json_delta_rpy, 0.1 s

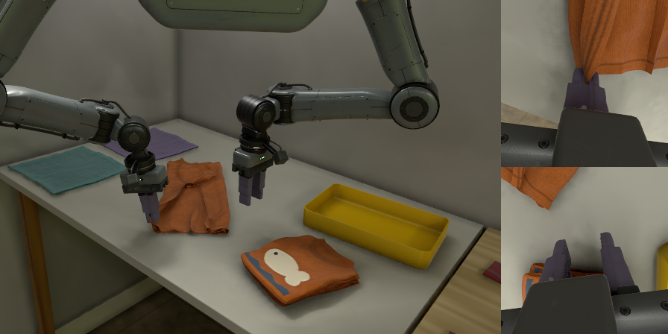R 87 -93 98, 0 -1 -100, 62 -79 1, 35. L 119 137 41, -6 -18 -98, -37 -91 19, 3. Base. Camera -877 160 612, 89 -23 -40, -22 -97 6

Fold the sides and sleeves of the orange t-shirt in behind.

{"right": {"position": {"x": -0.8, "y": -6.3, "z": 0.5}, "rotation": {"roll": 0.0, "pitch": 0.0, "yaw": 2.7}}, "left": {"position": {"x": -1.8, "y": -3.6, "z": 3.5}, "rotation": {"roll": 1.8, "pitch": -0.7, "yaw": 1.1}, "grip": 0.01}}
